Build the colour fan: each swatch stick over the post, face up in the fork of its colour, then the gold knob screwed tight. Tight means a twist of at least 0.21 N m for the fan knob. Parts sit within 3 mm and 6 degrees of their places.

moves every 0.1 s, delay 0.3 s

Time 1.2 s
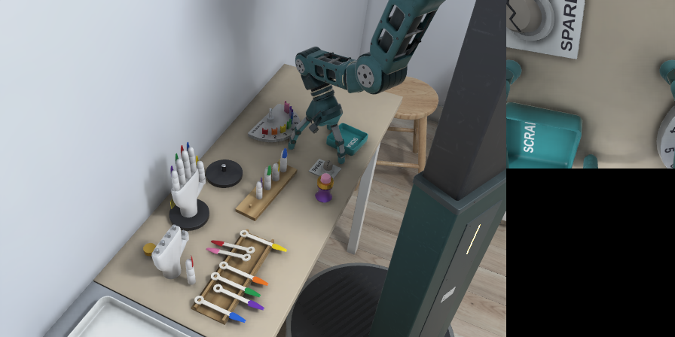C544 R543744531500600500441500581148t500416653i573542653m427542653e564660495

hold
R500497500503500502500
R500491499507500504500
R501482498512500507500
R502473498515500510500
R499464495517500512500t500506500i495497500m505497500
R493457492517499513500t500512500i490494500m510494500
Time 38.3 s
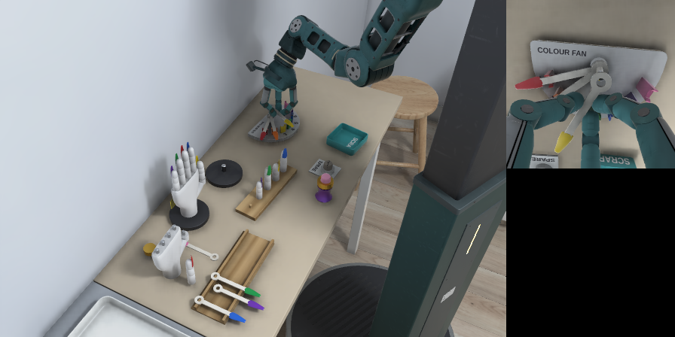C544 R513731552500600500585500552010t500483653i509505652m490506652e560662505

R500501499
R500503500
R500504500
R500504500
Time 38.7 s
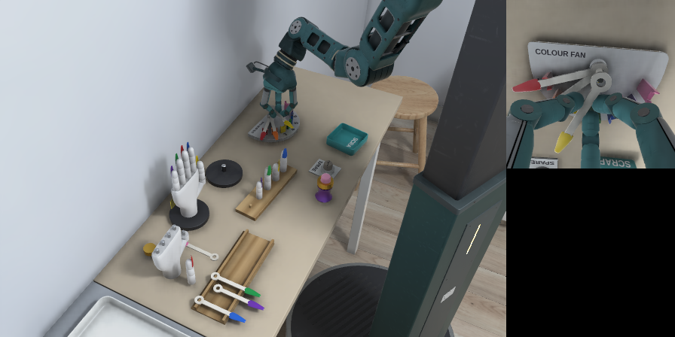C544 R513732552500600500586500551010t500483653i509505652m490506652e560662505

R500505500
R500505500
R500505500
R500504500
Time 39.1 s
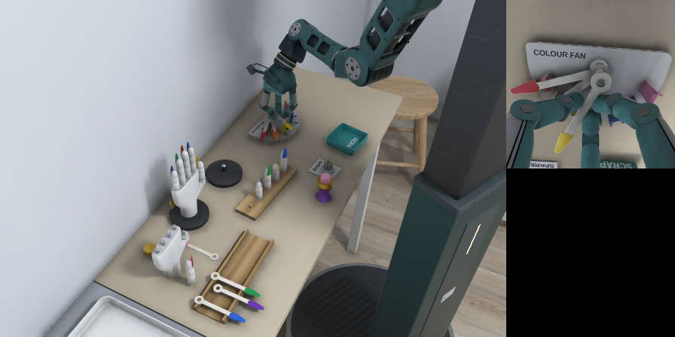C544 R513734552500600500586500551010t500483653i509505652m490506652e560662505

R500504500
hold
hold
hold
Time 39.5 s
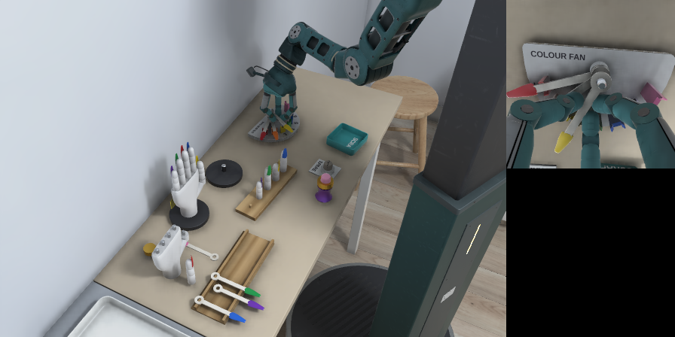C544 R513736552500600500586500551010t500483653i509505652m490506652e559662506

Rt500502500i500499500m500499500
Rt500499500
Ri501501500m499501500
Rt500498500i502501500m498501500
Rt500498500i502501500m497501500
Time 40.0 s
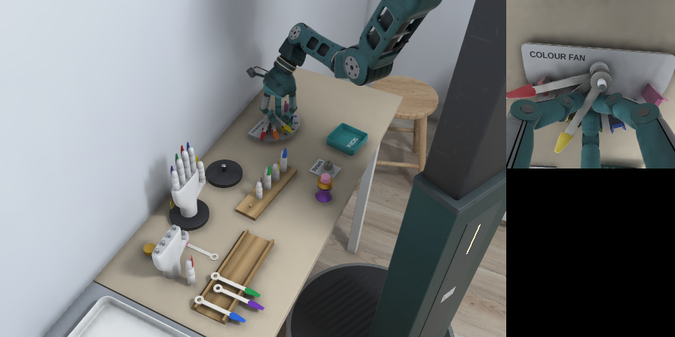C544 R513736552500600500586500551010t500483653i509505652m490506652e559662506

Rt500497500i503502500m497502500
Ri506503500m495503500
Rt500501499m496502500
hold
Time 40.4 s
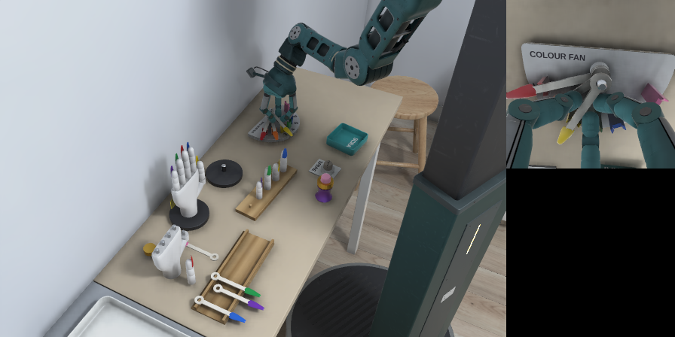C544 R513736552500600500586500551014t500480653i511506653m488507652e559662506

hold
hold
hold
R500492500
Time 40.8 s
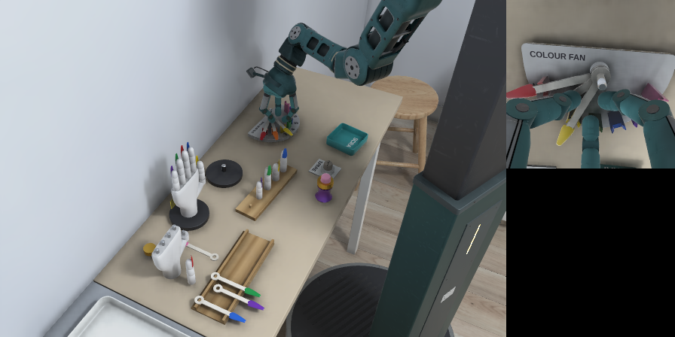C544 R513736552500600500586500551022t500480652i516509653m484510652e559662506

R500484500
R499474496
R498469489500499500500i501501500m499500500
R495469475499497501500
R491473461499495501500
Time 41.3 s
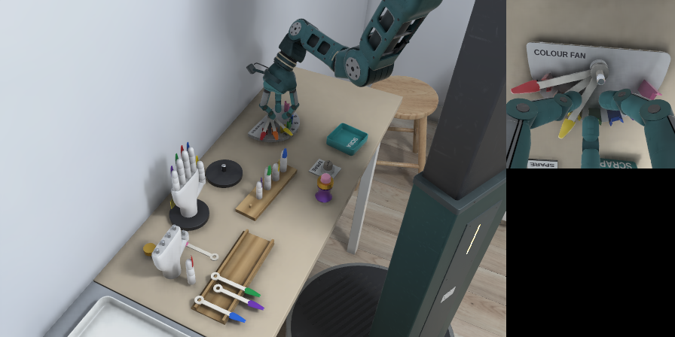C544 R513732552500600500586500551022t500480652i517510653m483510652e560662505

R489479450498494501500t500499500
R488484445498493501500
R487489443497493501500
R487492443497493501500
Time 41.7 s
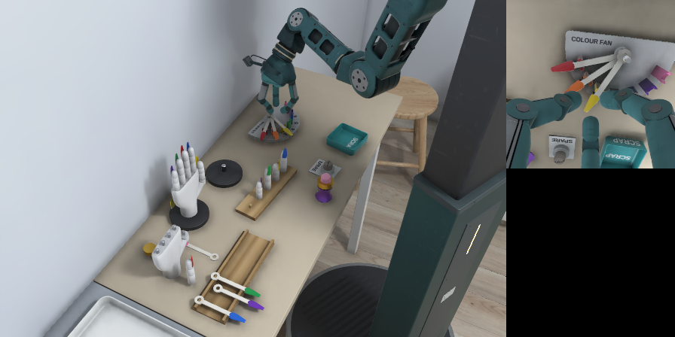C544 R510720541499600499583501555023t500480652i518510653m483510652e562665498

R487495444497494501500
R487497444498494502500
R488498443498493502500
R488498442498493502500
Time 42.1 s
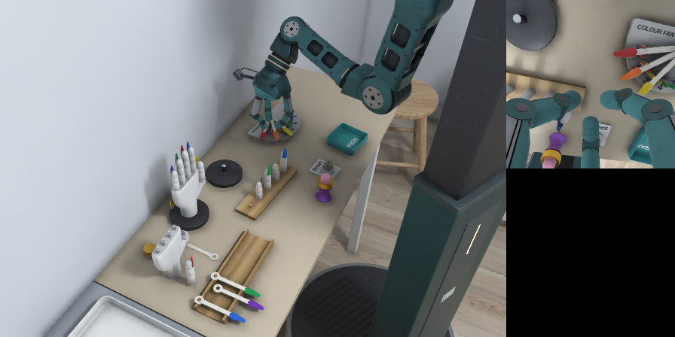C544 R505715517498600496577504563024t500480652i518510653m483510652e567667487

R487499443497493502500
R487500443497493502500
R487501443497493502500
R487501443498494502500
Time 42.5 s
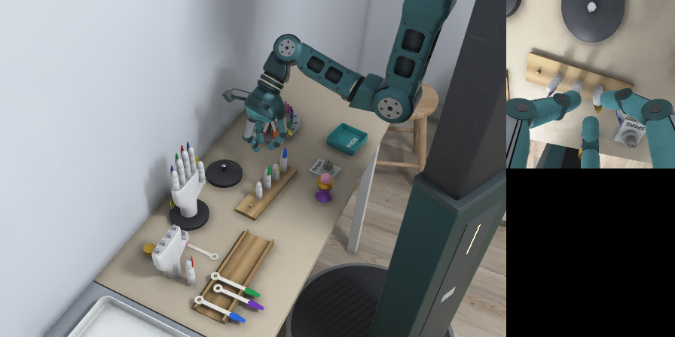C544 R500714494497600494571506570024t500479652i518510653m483510652e572668480

R487502443498494502500
R486503443497493502500
R486505443497493502500
R486507443498493502500
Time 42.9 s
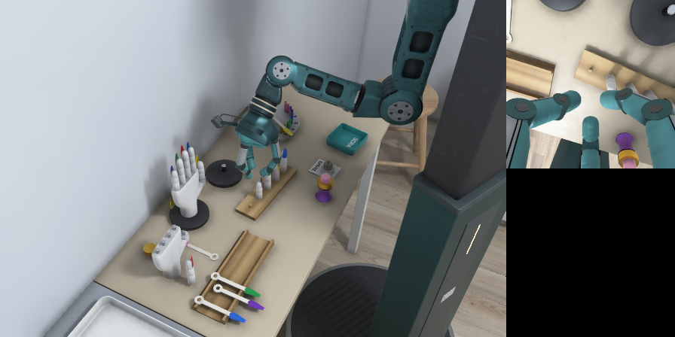C544 R495715471495600491564510576024t500479652i518510653m483510652e574668479

R487510444498494502500
R487513445498494502500
R487518448498494502500
R488521453498494503500
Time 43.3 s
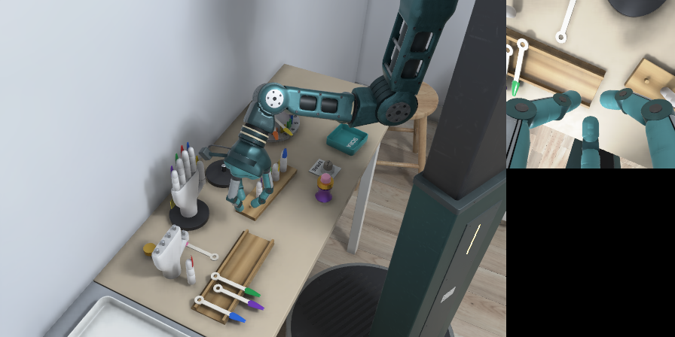C544 R489717447494599489556513582024t500479652i518510653m483510652e569667478

R490522461498495502500
R492521469498497502500
R494521478499498501500
R496521485499498501500
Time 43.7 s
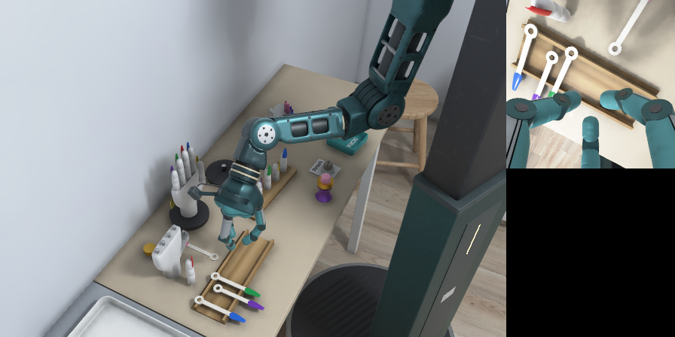C544 R485724427493599486549516586024t500479652i518510653m483510652e560666473

R497519492
R498516496
R499509499
hold
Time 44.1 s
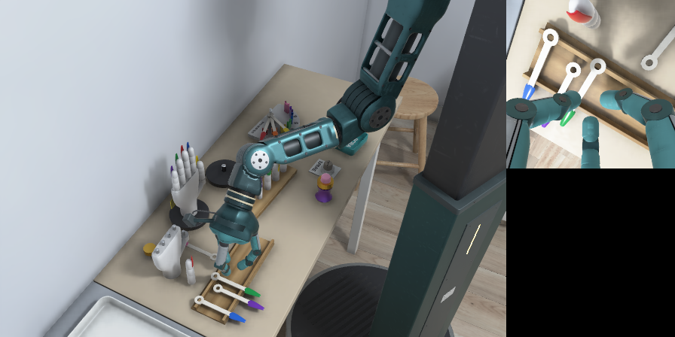C544 R483733418492599485545517587024t500479652i518510653m483510652e554665469

hold
hold
R500504499
R500509498
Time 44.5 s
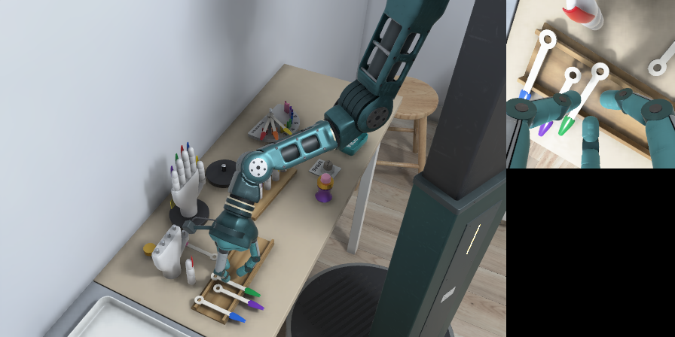C544 R482736417492598484545518587024t500479652i518510653m483510652e553664468

R499513497
R499513498
R499510498
R500506499
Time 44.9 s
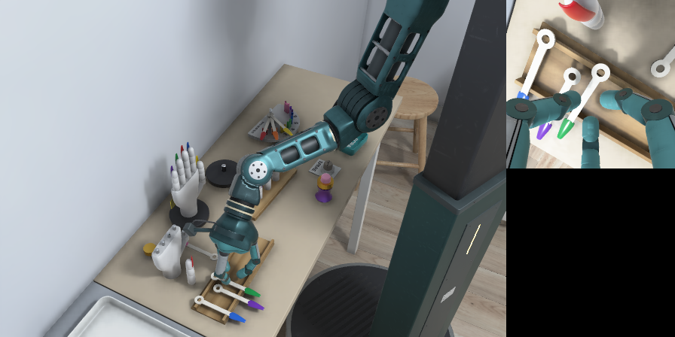C544 R482739417492598484545518587024t500479652i518510653m483510652e552664468

hold
R500501500
hold
Rt500505500i495497500m504498500
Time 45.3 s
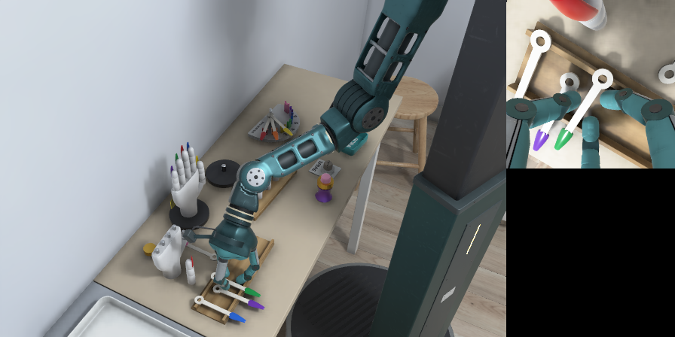C544 R482742416492598484545518587024t500479652i518510653m483510652e550663467

hold
Rt500505500i495497500m504498500
Rt500505500i495497500m504497500
Rt500500499i499499500m505497500
